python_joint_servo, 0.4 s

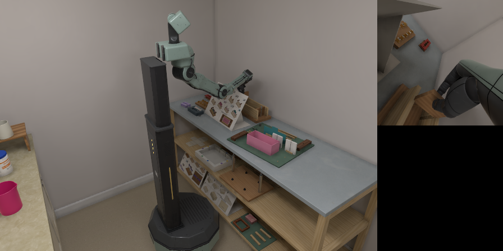R joints -18 50 54 35 -74 -77, 772 356 169, 30 8 -95, 1 100 9, 0, tips 19 43 148, 22 68 150, 8 55 76, -14 51 67. Torso joints 711. Base. Camera -575 -1562 1080, 35 81 -47, 91 -42 -5
arm.servo_j([-0.322, 0.865, 0.934, 0.613, -1.294, -1.346])
arm.gripper.move(0.000)
arm.move_thumb(0.019, 0.043, 0.148)
arm.move_index(0.022, 0.068, 0.150)
arm.move_middle(0.008, 0.055, 0.076)
arm.move_ring(-0.014, 0.051, 0.067)
torso.move(0.711)
base.move(0.000, 0.000, 0.000)

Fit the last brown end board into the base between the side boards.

arm.servo_j([-0.316, 0.917, 0.759, 0.640, -1.238, -1.392])
arm.move_thumb(0.022, 0.059, 0.144)
arm.move_index(0.025, 0.053, 0.145)
